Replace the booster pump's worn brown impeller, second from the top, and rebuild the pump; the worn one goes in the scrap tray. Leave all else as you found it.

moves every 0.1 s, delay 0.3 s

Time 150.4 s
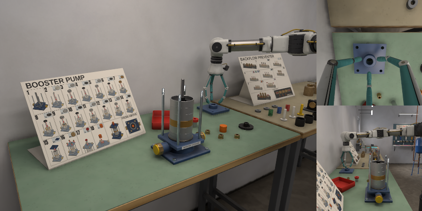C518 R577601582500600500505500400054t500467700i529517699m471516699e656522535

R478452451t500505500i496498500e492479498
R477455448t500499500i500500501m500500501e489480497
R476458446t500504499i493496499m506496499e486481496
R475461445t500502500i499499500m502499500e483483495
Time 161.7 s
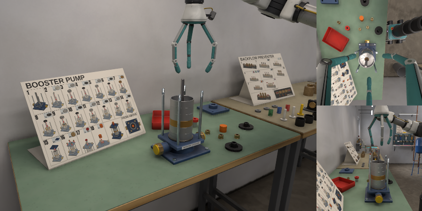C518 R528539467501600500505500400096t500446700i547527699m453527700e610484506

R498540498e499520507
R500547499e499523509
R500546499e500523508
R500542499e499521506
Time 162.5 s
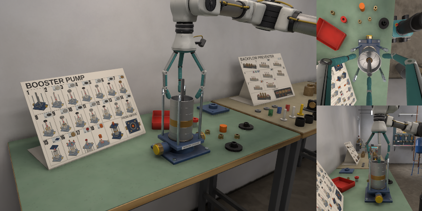C518 R523563466500600500505500400096t500446700i547527699m453527700e605495506

R500501499
Rt500503500i497499501m502499500
Rt500505500i495498501m504498500
Rt500505500
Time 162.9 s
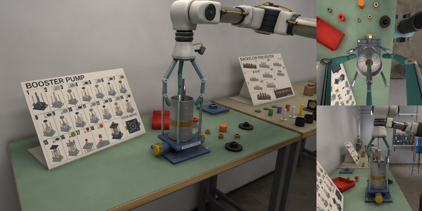C518 R523568466500600500505500400096t500446700i547527699m453527700e605499507

Rt500505500i496497500m504498500
Rt500505500i496497500m504498500
Rt500505500i496497500m504498500
Rt500501500i500500499m504498500
Rm504498500
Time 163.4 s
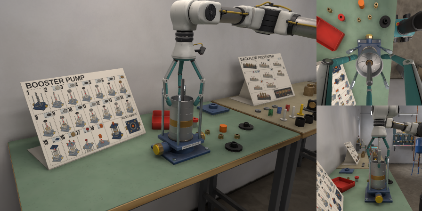C518 R523568466500600500505500400086t500451700i542525700m456525700e605499507

Rt500507499i491495499m509495499
Rt500516498i480488497m517490497
Rt500522496i472484494m525485494
hold
Ri474484495m525486495
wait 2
R500491498
R500483498
R500471498
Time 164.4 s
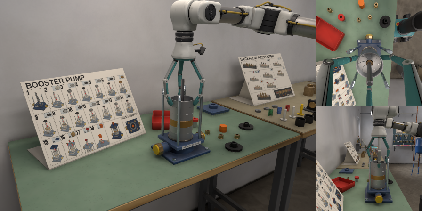C518 R523568466500600500505500400078t500456699i540523699m461523699e605499507

R500462498
R500451499
R500445499e500472490
R501447498e501473490
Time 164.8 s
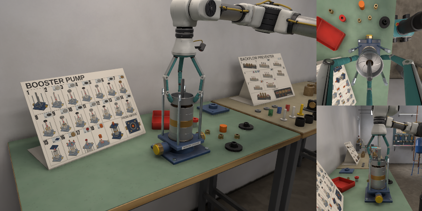C518 R523564466500600500505500400078t500456699i540524699m461523699e605497506

R501453499e501475490
R503463503
R506472509
R511484517
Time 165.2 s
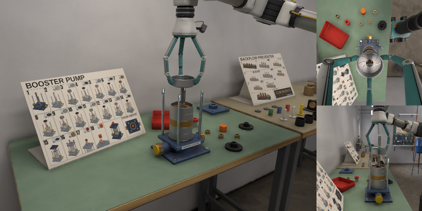C518 R523547466500600500505500400078t500456699i540524699m461523699e606488504

R517494524
R522506532
R525514538
R529523543e533515533
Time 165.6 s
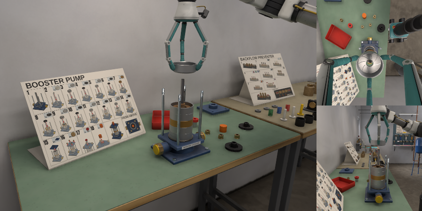C518 R524537469500600500505500400078t500456699i540524699m461523699e608483504

R530529546e537520534
R532534548e538522533
R531537547e539525531
R530539546e538524527
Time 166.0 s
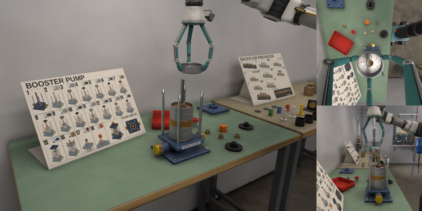C518 R532541481500600500505500400078t500456699i540524699m461523699e617487513

R529540545
R529542543t500519497i474483494m525486494
R528542543
R528544542
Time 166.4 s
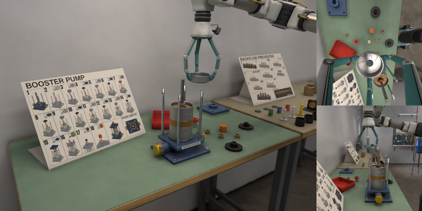C518 R543554498500600500505500400078t500456699i540524699m461523699e630494524

R527545541
R527547540e534527512
R526548539e530525509
R525549538e527525507
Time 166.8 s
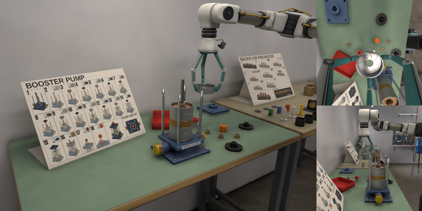C518 R552569513500600500505500400077t500456699i540523699m461523699e643504531

R523551535e526526506
R520551531e521526504
R517549525e516525502
R512543517e510523500
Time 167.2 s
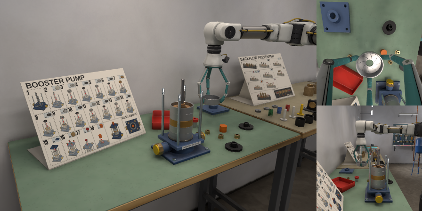C518 R562586527500600500505500400077t500456699i540523699m462523699e653513534

R507537509e505520499
R503529503e501515499
R501520500
R500510498
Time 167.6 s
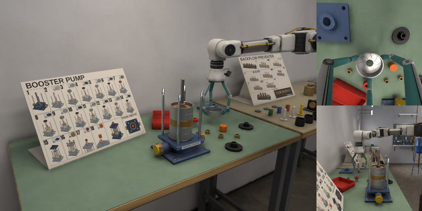C518 R568603537500600500505500400077t500456699i540523699m462523699e659521535

Ri474484495m524485495
hold
hold
R500499499t500510499i487492498m512493498
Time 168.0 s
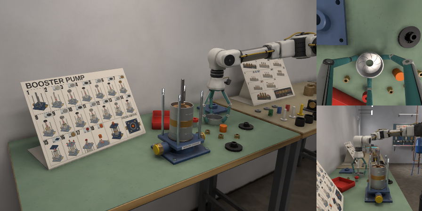C518 R569612538500600500505500400077t500456699i540523699m462523699e660525535

Rt500501500i500500501m500501500
Rt500499500i501500500m499501500
Rt500498500i501500500m499501500
Rt500498500i501500500m499500500
Rt500497500i502501500m498501500
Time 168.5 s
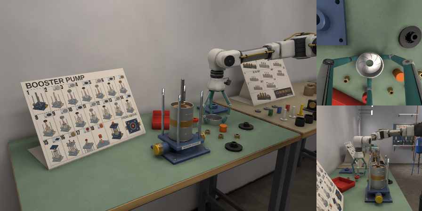C518 R569612538500600500505500400080t500455699i541524700m460524699e659525535

Rt500497500i503502500m497501500
Rt500497500i502501500
Ri500500499
Ri499500500
R500495498
R500487498
R499476498
R498465497
R495454493t500506500i495497500m505497500
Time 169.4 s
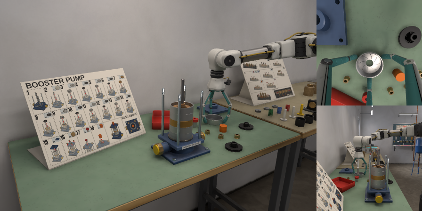C518 R569612538500600500505500400088t500450699i544526699m457526699e660525535

R492446486t500511500i490494500m509494500e493474500
R486441478t500512500i490494500m510493500e488471499
R481440469t500512500i490494500m510494500e481470497
R478442462t500511500i490494500m510494500e476472495
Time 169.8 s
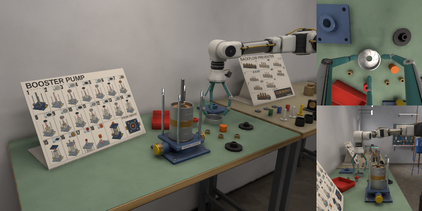C518 R568600537500600500505500400082t500453699i541524700m459524699e660521535

R475444458t500511500i490494500m510494500e471472492
R473448455t500511500i489494500m510494500
R471451452t500502500i496498499m504498499
R470455451t500507499i491495498m509495498
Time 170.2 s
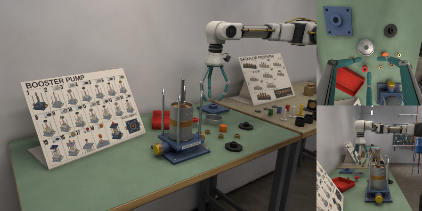C518 R561580527500600500505500400051t500469699i528516700m472516699e654511535

R468456449t500502500i498498500m503499500
R468459448t500504499i496497499m504498499e459475479
R467460446t500499501i501501501m499501501e459475477
R467464445
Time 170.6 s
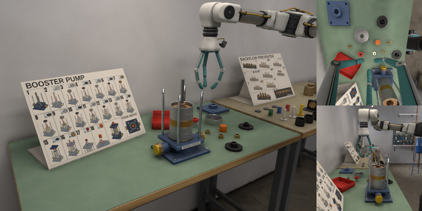C518 R552564512500600500505500400031t500478699i519511698m481511698e643502531

R466466444m498501501
R465469444e458480467
R466473444e459482465
R468478447e462485465
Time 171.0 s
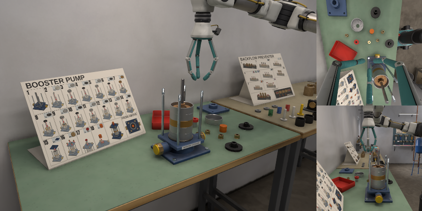C518 R540551494500600500505500400031t500478699i518511699m482511699e628494523

R472485452e467490468
R477494461e474495474
R482503470
R488514480
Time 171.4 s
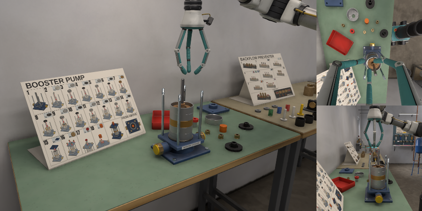C518 R529543476500600500505500400031t500478700i519511699m481511699e614487511

R494525489
R498536496
R500547498
R500550499e500526509
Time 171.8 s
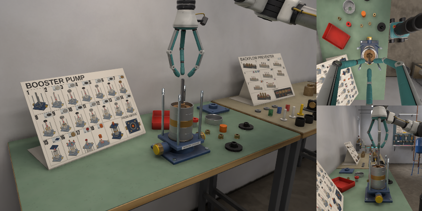C518 R523544467500600500505500400031t500478700i519511699m481511699e606486503

R500549499e498524506
R500540499
R500530498
R501520498
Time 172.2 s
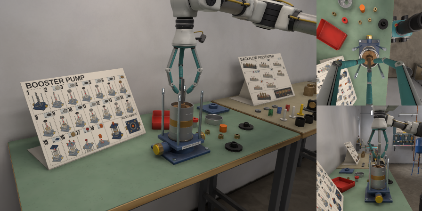C518 R523560466500600500505500400031t500478700i519511699m481511699e605494505

R500510499
hold
hold
Rt500505500i496497500m503498500
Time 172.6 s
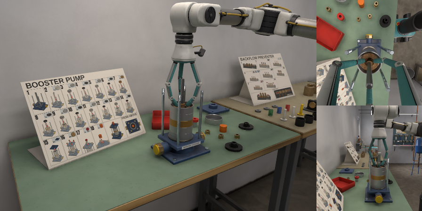C518 R523570466500600500505500400031t500478700i519511699m481511699e605500507

hold
Rt500505500m503498500
Rt500505500i496498500m504498500
Rt500505500i496498500
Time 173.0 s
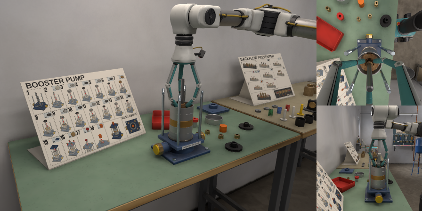C518 R523571466500600500505500400027t500480700i517510699m482510699e605500507

Rt500505500i496498500m503498500
Rt500502499i498498499
Rt500506498i493495497m507496498
Rt500509496i488493495m511493496
hold
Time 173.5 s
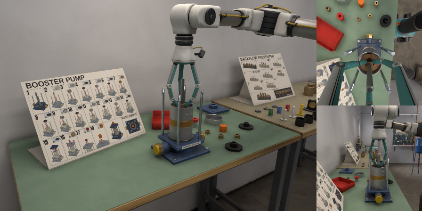C518 R523571466500600500505500400019t500486700i514508700m486508700e605500507

Rm510494496
R500499498
hold
hold
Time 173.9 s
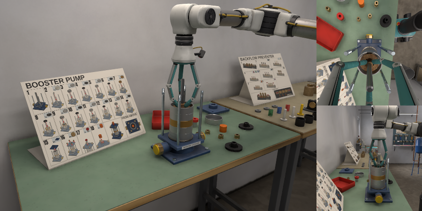C518 R523571466500600500505500400017t500486699i513508699m487508699e605500507

R500491498
R500483498
R500470498
R500460498
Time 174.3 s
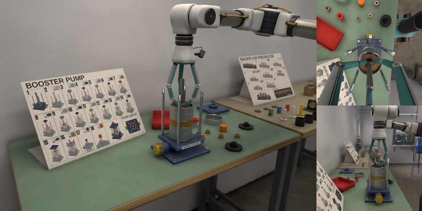C518 R523571466500600500505500400016t500486699i513508699m487507699e605500507

R500449498e500473492
R500444498e500470490
R500445498
R500450499i489493496m511496496
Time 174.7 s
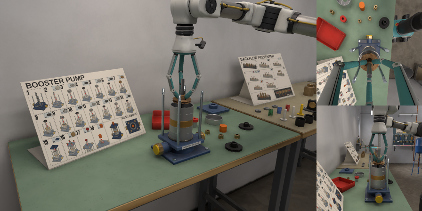C518 R523561466500600500505500400016t500486699i513508699m487507699e605497506

R499461503
R498471509
R496483518
R495494528
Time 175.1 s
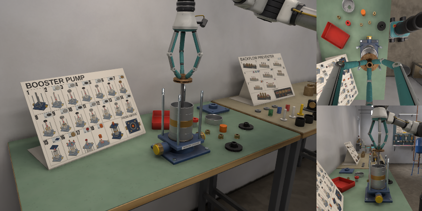C518 R523543466500600500505500400016t500487699i513508699m487508699e606487503

R492506538e504508507
R491516547e503512509
R490524553m509494496e502517510
R489530557e502520510
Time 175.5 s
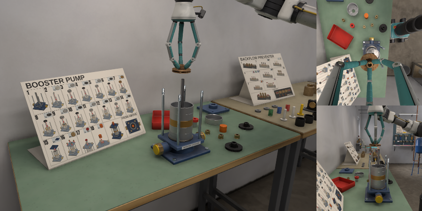C518 R521538473500600500505500400016t500487699i513508699m488508699e606485503

R489536558
R489540557
R490544554
R490546551
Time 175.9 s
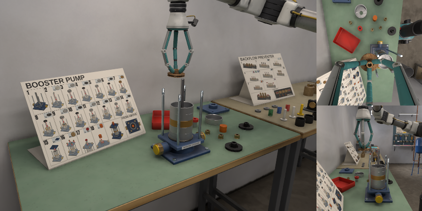C518 R518546491500600499505499400016t500487699i513508699m487508699e607489506

R491549549
R491552545e491530496
R492556541e487530492
R493558536e487531490
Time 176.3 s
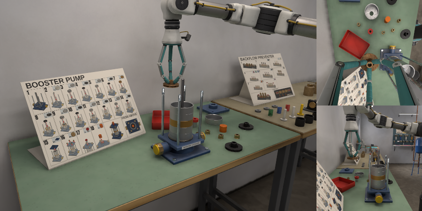C518 R515561510500600499505499400016t500487699i513508699m487508699e606499508

R495556529e488531489
R496553521
R498545513t500507498i488493495
R499536506
